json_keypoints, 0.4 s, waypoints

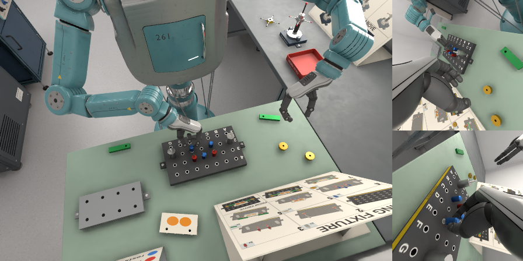R 433 -37 52, 42 -7 -91, 17 99 0, 3, tips 15 34 124, 16 59 125, 7 44 63. L 470 297 161, 42 6 -91, 15 98 13, 38, tips 15 -20 125, 23 -74 125, 6 -73 125. Base. Camera 759 -77 719, -50 9 -86, 25 97 -4
{"right": {"points": [383.1, -28.3, 160.8, 431.1, -48.2, 52.0, 435.0, -25.5, 52.0], "thumb": [15.2, 33.6, 123.9], "index": [15.7, 59.3, 125.2], "middle": [6.6, 44.0, 62.8]}, "left": {"points": [420.1, 290.0, 270.0, 474.7, 325.6, 165.1, 465.9, 268.3, 157.4], "thumb": [15.3, -20.1, 124.5], "index": [23.5, -73.8, 125.1], "middle": [6.1, -73.3, 125.4]}, "base": [0.0, 0.0, 0.000]}

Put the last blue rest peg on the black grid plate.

{"right": {"points": [383.2, -28.5, 150.6, 431.4, -47.4, 41.8, 435.0, -26.8, 41.8], "thumb": [16.2, 43.5, 121.1], "index": [16.7, 50.1, 122.1], "middle": [6.5, 44.0, 62.7]}, "left": {"points": [420.2, 289.8, 269.8, 474.8, 325.5, 164.8, 466.0, 268.1, 157.1], "thumb": [15.3, -20.3, 124.5], "index": [24.4, -73.9, 125.1], "middle": [6.0, -74.1, 125.0]}, "base": [0.0, -0.2, -0.001]}
